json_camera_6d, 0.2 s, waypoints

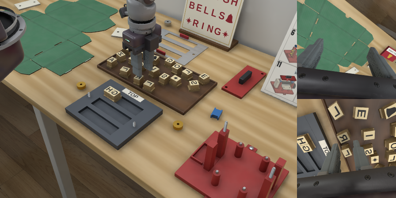R -16 -85 903, 0 76 65, 72 -45 52, 30. L -500 -354 930, 1 75 66, -95 -19 23, 94. Base. Camera 1396, -1 -75 -66
{"right": {"position": [-0.016, -0.085, 0.903], "rotation": [-0.691, -0.472, 0.548, 0.723, -0.454, 0.521], "gripper": 0.030}, "left": {"position": [-0.500, -0.354, 0.930], "rotation": [-0.303, 0.631, -0.714, -0.953, -0.194, 0.233], "gripper": 0.094}, "base": [0.000, 0.000, 0.000]}

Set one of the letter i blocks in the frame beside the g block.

{"right": {"position": [0.015, -0.105, 0.925], "rotation": [-0.672, -0.483, 0.561, 0.740, -0.444, 0.505], "gripper": 0.030}, "left": {"position": [-0.500, -0.354, 0.930], "rotation": [-0.303, 0.631, -0.714, -0.953, -0.194, 0.233], "gripper": 0.094}, "base": [0.000, 0.000, 0.000]}
